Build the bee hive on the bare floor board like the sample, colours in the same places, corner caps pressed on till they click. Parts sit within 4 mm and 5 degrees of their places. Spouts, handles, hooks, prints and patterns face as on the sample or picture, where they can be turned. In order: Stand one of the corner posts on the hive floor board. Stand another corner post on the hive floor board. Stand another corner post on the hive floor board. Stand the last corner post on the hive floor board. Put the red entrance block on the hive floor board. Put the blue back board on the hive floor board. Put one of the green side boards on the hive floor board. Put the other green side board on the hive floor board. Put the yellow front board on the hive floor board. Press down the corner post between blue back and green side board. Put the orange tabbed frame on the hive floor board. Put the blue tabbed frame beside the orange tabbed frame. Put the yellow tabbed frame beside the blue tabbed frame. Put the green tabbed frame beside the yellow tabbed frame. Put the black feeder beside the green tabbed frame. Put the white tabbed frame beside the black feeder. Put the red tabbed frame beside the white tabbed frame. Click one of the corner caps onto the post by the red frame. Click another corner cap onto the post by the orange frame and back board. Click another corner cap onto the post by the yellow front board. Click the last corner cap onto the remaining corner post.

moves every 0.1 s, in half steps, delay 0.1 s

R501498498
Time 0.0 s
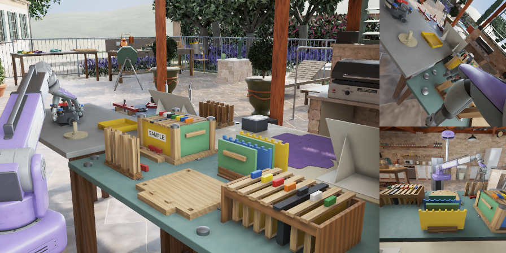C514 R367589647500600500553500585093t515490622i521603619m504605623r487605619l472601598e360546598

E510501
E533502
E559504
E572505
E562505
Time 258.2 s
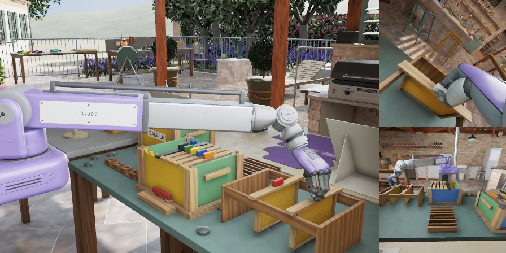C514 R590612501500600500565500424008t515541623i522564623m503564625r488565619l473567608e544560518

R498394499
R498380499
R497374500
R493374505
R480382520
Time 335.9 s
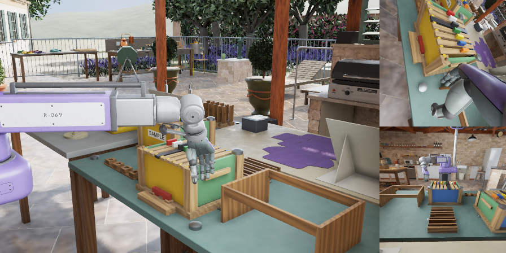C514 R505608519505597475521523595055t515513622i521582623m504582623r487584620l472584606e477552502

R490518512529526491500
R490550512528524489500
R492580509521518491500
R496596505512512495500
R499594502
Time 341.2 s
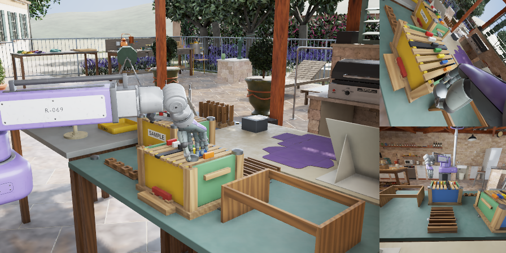C514 R500595537510599496534500594035t514529623i522579624m503578625r487584620l472584606e465546506

R495484525
R497492513
R497496503503500500500
R498498499
hold
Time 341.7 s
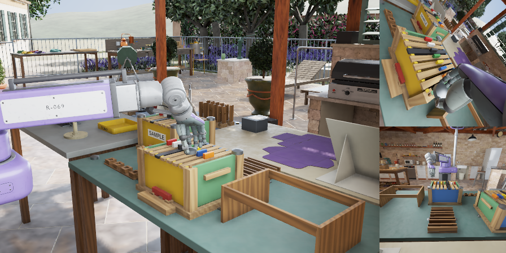C514 R499592542510599497533500594035t514529623i522579624m503578625r487584620l472584606e464543511

hold
hold
R500512500497500500500
R500528500
R500540500
R498542499498498499500
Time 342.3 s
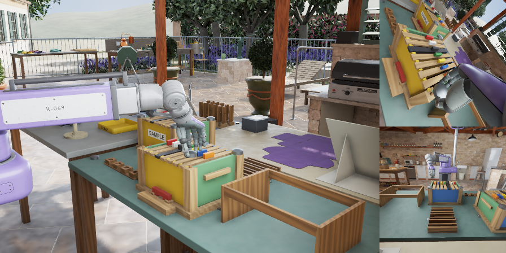C514 R499596542510599496533501594035t514529623i522579624m503578625r487584620l472584606e464545511

R498538499
R498532499
R500524500
R500516500
R498508499
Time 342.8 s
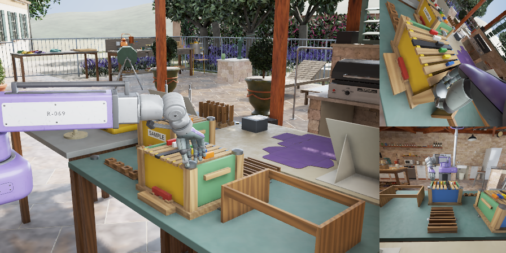C514 R499604542510599495532501595035t514529623i522579624m503579625r487584620l472584606e464552511

R498502499
hold
hold
hold
Rt502483500i500502500m500505500
Rt505476500i500503500m500507500
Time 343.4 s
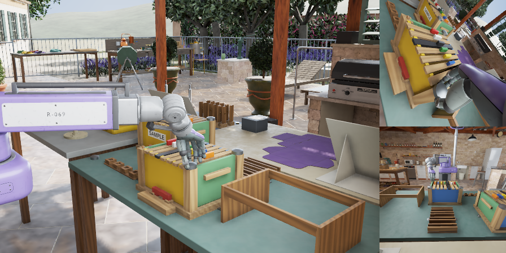C514 R499605542510599495532501595035t514529623i522579624m503579625r487584620l472584606e464553511

Rt508477500i500504500m500509500
Rt502488499i500502500m500503500
Rt497501499i499502500m501498499
Rt495505499i499504500m501497499
Rt497505499i499505499
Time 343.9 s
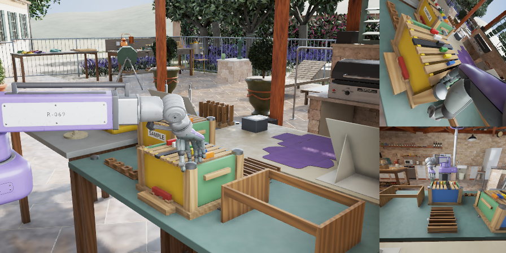C514 R499605542510599495533501595062t518507623i522583624m503585625r487584620l472584606e464553511

Rt499503500m500499499
hold
Rt500501500i500501500
Ri500501500m500500499
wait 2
R500490500
R500478497
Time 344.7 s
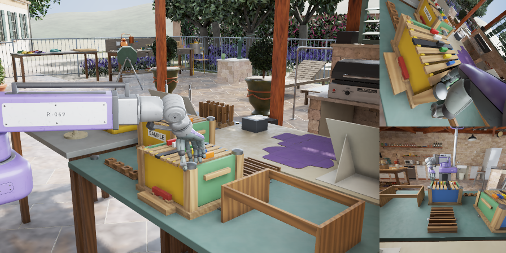C514 R499605542510599495533501595058t515512622i521588623m504583623r487584620l472584606e464553511

R496470489502502504500
R494470479503502508500
R493480471507500511500
R492492467507500514500
R492502472507500511500
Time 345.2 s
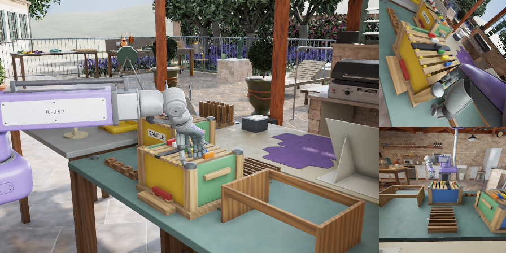C514 R498599539506600497533501594058t515512622i521588623m504583623r487584620l472584606e465549508

R496508480503500508500
R498518490
R498530496
R498536499
R498542499i500501500m501500501
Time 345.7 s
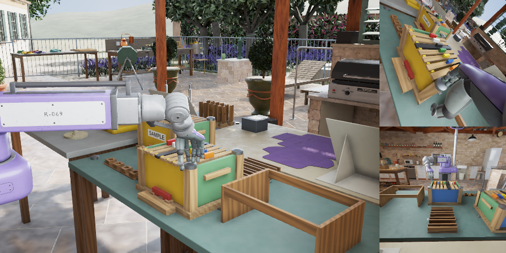C514 R497602535501600500533499594058t515512622i521588623m503582622r487584620l472584606e467551503

R500540497i500504499m502496502
R500538497m502495502
Rm502495502
Rm502495502
Rm502495502
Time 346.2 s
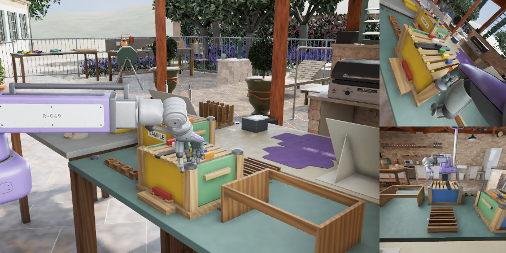C514 R497603535503600505533494594060t515512622i521592622m504582619r487584620l472584606e466554502

R500526497i500496501m500501505
R498514499i500495501
R498492499
R498464499i499495500
R500428500i500495500
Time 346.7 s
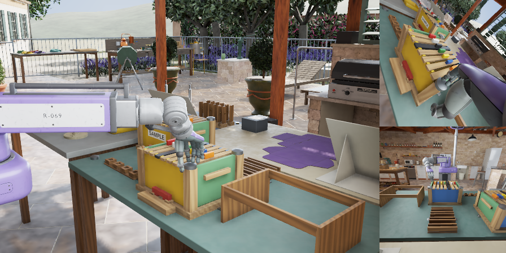C514 R497602535502600503533496594059t515512622i521589623m504583622r487584620l472584606e466553502

R500396500496500502500i500496500
R497392516t500503499i500499500m500499499
R492408540498502499500t499500500i500498500m500500499
R487442573
R481482599t500499500
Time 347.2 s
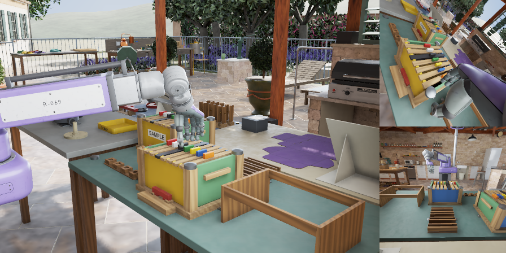C514 R497582538501600500534500594054t515514622i521584623m504582623r487584620l472584606e466535506

R474516610500502500500
R467530612500502497500
R457534608
R447536605
R439536598501502498500
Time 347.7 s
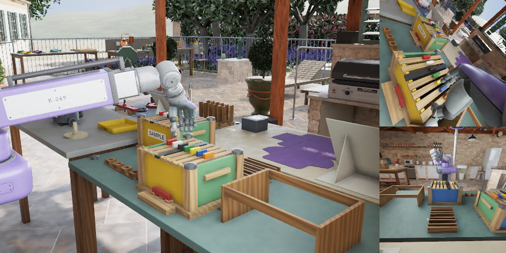C514 R490583563502600498535501594055t515513622i521582623m504583622r487584620l472584606e460536527

R432538595
R428536591501502498500
R425536588
R423534587501502498500
R423536584
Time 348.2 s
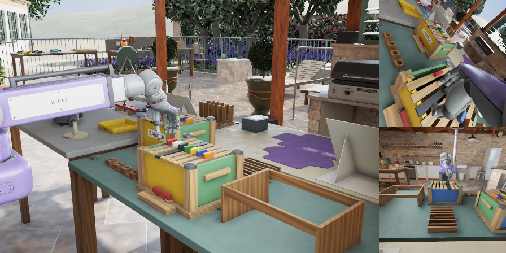C514 R474592587503600498536501593055t515513622i521582623m504583622r487584620l472584606e445544546

R421536585500500497500
R421536585500500497500
R421536585
R423534584501502498500
R423534584
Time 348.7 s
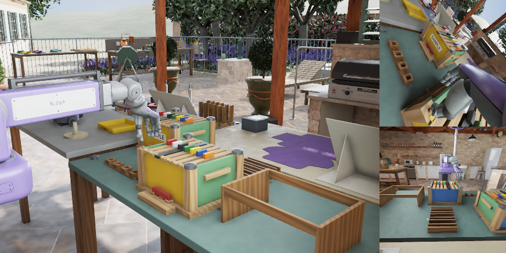C514 R455601608505600497537501593055t515513622i521582623m504583622r487584620l472584606e429551563

R423534584
R421536583501500498500
R423534584501502498500
R420536584
R421534585
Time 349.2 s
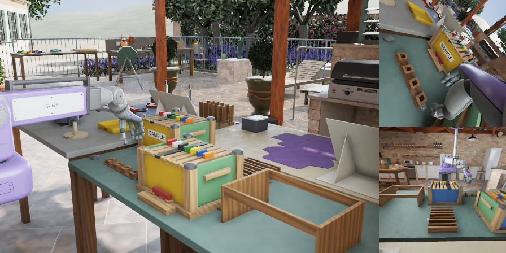C514 R436610629507600497538500592055t515513622i521582623m504583622r487584620l472584606e414558581

R424534582500500500500
R424534582501500498500
R421534585501502498500
R421534585
R423534584500502500500
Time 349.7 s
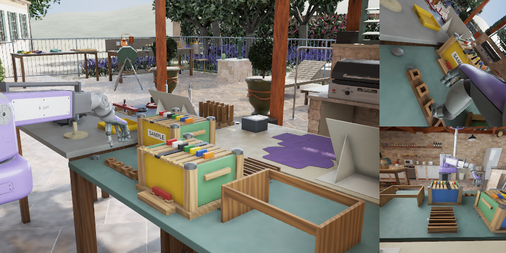C514 R417619650508600497539500592055t515513622i521582623m504583622r487584620l472584606e399566600

R423534584
R423536584500500497500
R424536582
R427532579501502498500
R429530576
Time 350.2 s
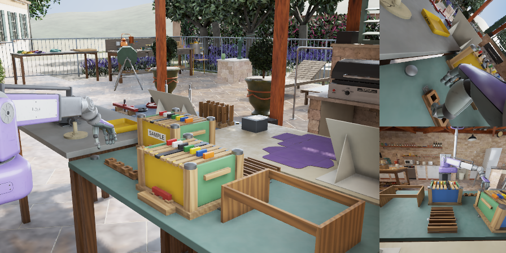C514 R398628671509599496540500592055t515513622i521582623m504583622r487584620l472584606e383574621

R440526564
R450522552500500500500
R462514538
R475510526
R485504514
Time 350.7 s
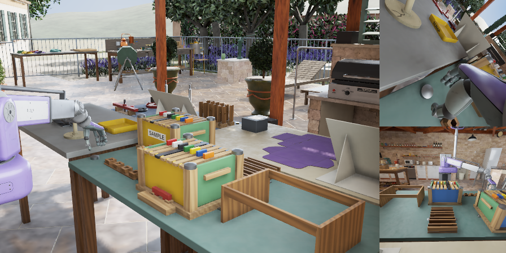C514 R384635686510599495541500591055t515513622i521582623m504583622r487584620l472584606e370579637

hold
hold
hold
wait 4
R501496498
hold
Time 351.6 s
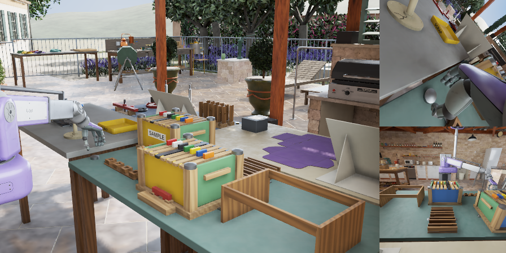C514 R383636688510599496541500591055t515513622i521582623m504583622r487584620l472584606e369580638

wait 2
R503508497
R503520497
R501534498
R500542500
R501542498
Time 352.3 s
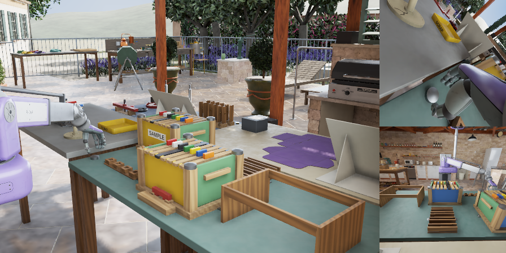C514 R383640688510599496541500591055t515513622i521582623m504583622r487584620l472584606e369583639

R500536497
R500524497
R500518497
R501510498
hold
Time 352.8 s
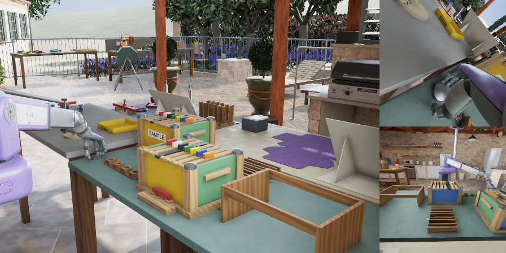C514 R383648688510599496541500591055t515513622i521582623m504583622r487584620l472584606e369591639

hold
hold
Rt500514500i500494501m499495502
Rt500519500i501495501
Rt500516499i500495500m500495501
Ri500490500m500492500
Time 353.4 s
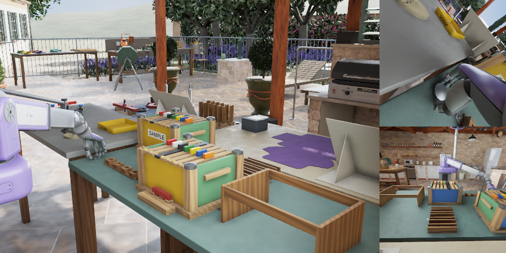C514 R383648688510599496541500591038t515526622i522579624m503579624r487584620l472584606e369591639

Rt501510497i499489499m500492499
Rt500512497
Rt501516496i499489499
Rt501520495i500491499
Rt502522495i500492500
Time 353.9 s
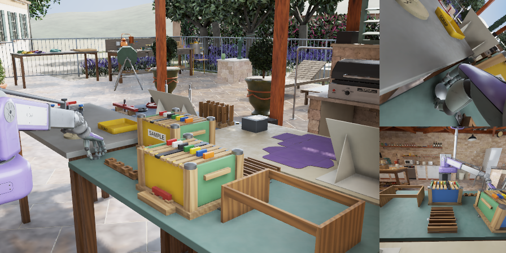C514 R383648688510599496541500591035t514526622i521576624m503575624r487584620l472584606e369591639

Rt502522494
hold
hold
R501484496500502500500
R504468493500504500500
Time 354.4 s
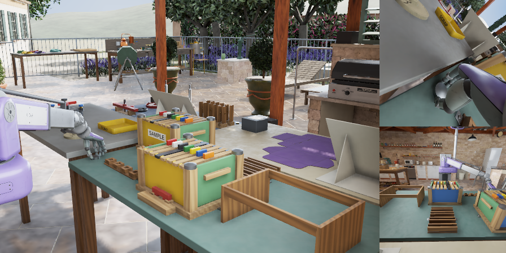C514 R383648688509599496541500591035t515528623i522578624m503578625r487584620l472584606e369591639

R515446479500510500500
R530432462500516500500
R548428438501528498500
R561434420501536498500
R570444410500542500500
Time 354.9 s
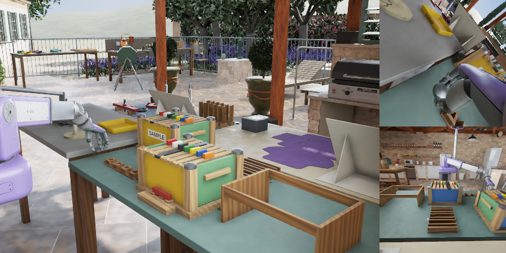C514 R389635680509599495554499584035t515528623i522578624m503578625r487584620l472584606e371581633

R575448406500544500500
R575450406498544499500
R574450408498544499500
R574450405497544500500
R575452403498544499500
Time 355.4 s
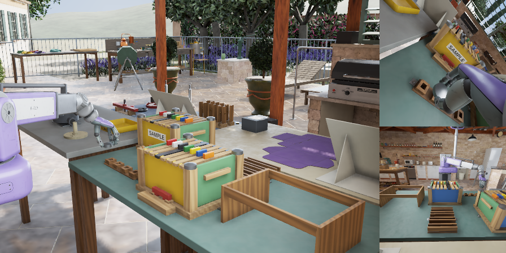C514 R407623658506600492580500560035t515528623i522578624m503578625r487584620l472584606e380570618

R574452405498544499500
R575452406498544499500
R575450406498544499500
R576450405498546499500
R576450405498546499500
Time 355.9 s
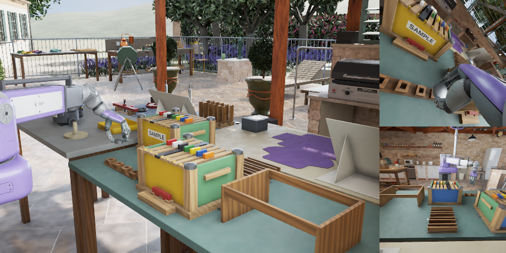C514 R425611635503599490596500527035t515528623i522578624m503578625r487584620l472584606e390560605

R575452406500544500500
R574452405499544502500
R574452405497544500500
R571454411498542499500
R566456417498538499500
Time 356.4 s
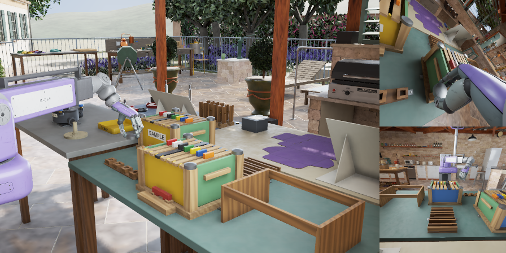C514 R442600613499599490600500491035t515528623i522578624m503578625r487584620l472584606e404550594

R556462429498532499500
R545470444498526499500
R532480459498518499500
R521486473498512499500
R511492484
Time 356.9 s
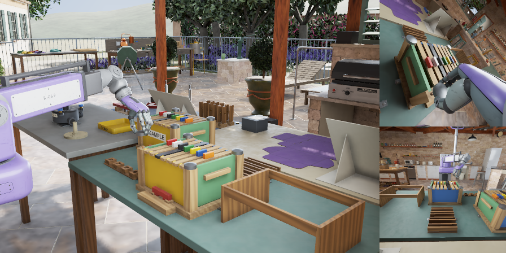C514 R453592599497599490595500469035t515528623i522578624m503578625r487584620l472584606e415544587

hold
hold
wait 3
R498512499503500503500
R498528499506500502500
R498542496507500501500
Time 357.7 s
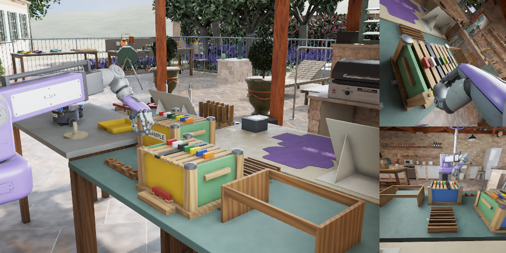C514 R454593598497599490594500467035t515528623i522578624m503578625r487584620l472584606e416544586

R500544494
R500538497503502500500
R501530498
R500524497
R500518497
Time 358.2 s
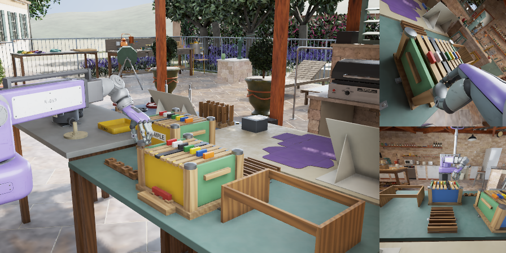C514 R454602598496600494594501466035t515528623i522578624m503578625r487584620l472584606e416551585

R500508497
hold
hold
hold
hold
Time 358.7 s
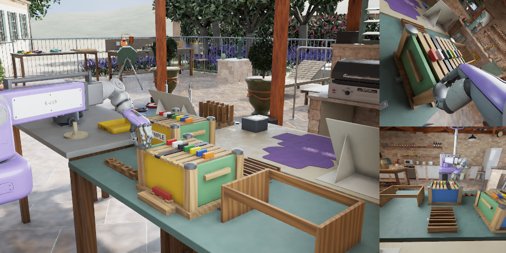C514 R454605598496600494594501466035t515528623i522578624m503578625r487584620l472584606e416553584

Rt501484500i500501500m500507500
Rt503477500i500503500m500508500
Rt506479500i500504500m500508500
Rt502488499m500502500
Rt498499499i500501500m500498500
Rt496504499i499501500m500497499
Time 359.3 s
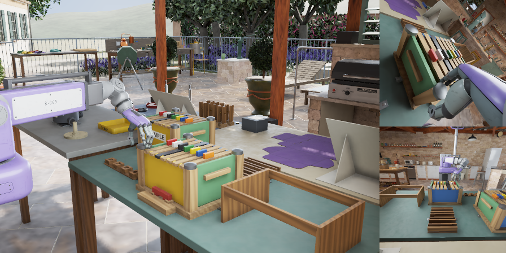C514 R454605598496600494594501466062t519507622i522582624m503585625r487584620l472584606e416553584

Ri499503500m501498499
Rt499503500i499505500m501499499
Rt499502500i500505499
hold
Rt500501500i500502500
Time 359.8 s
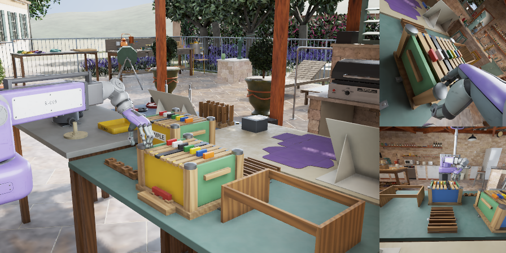C514 R454605598496600494594501466057t515512622i521587623m504582623r487584620l472584606e416553584

hold
Ri500501500
R501492498
R501478498
R490468499504500498500
R472470505508500497500
R461482509510500495500
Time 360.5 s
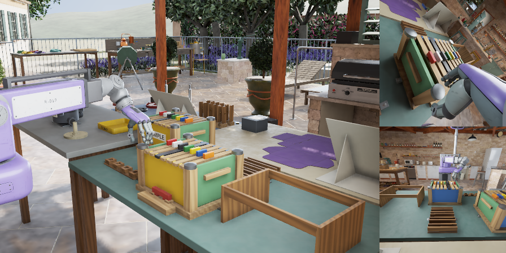C514 R453601598497600495594501466058t515512622i521588623m504582623r487584620l472584606e416551584

R464494508507498495500
R478510505505500497500
R490524502
R498534499
R500538497m500501500
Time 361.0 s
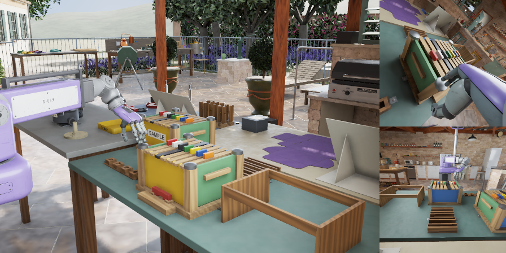C514 R447602600501600500594499466058t515512622i521588623m504582622r487584620l472584606e408551583

R500542500i500501500m500502501
R500540500i500504499m499500502
Rm499495502
Rm499495502
Rm499495502
